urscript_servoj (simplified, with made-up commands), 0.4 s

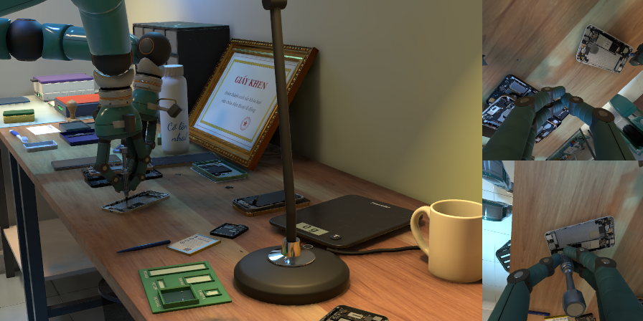R joints 133 50 -115 103 106 -57 54, 496 -96 53, 1 -1 -100, 96 28 1, 3, tips 0 -9 145, 12 9 146, -12 13 145. L joints 107 35 -73 60 -77 93 -91, 562 49 56, -29 -12 -95, -70 -65 29, 0, tips 0 6 145, 12 -4 146, -12 -3 146. Torso joints 382. Base. Camera 172 -1256 391, 43 87 -25, 90 -45 -2
right: servoj([2.3167, 0.8747, -2.0114, 1.7937, 1.8490, -1.0018, 0.9428])
right: rq_move(249)
right: set_thumb([0.000, -0.009, 0.145])
right: set_index([0.012, 0.009, 0.146])
right: set_middle([-0.012, 0.013, 0.145])
left: servoj([1.8592, 0.6097, -1.2744, 1.0385, -1.3505, 1.6177, -1.5801])
left: rq_move(255)
left: set_thumb([0.000, 0.006, 0.145])
left: set_index([0.012, -0.004, 0.146])
left: set_middle([-0.012, -0.003, 0.146])
set_torso([0.382])
set_base([0.000, 0.000, 0.0000])

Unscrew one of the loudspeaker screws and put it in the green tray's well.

right: servoj([2.3219, 0.8795, -2.0074, 1.7972, 1.8539, -1.0096, 0.9414])
right: rq_move(255)
right: set_thumb([0.000, 0.009, 0.136])
right: set_index([0.012, 0.001, 0.143])
right: set_middle([-0.012, -0.008, 0.135])
left: servoj([1.8593, 0.6105, -1.2743, 1.0398, -1.3504, 1.6176, -1.5795])
left: set_thumb([0.000, 0.004, 0.144])
left: set_index([0.012, -0.002, 0.145])
left: set_middle([-0.012, -0.002, 0.146])
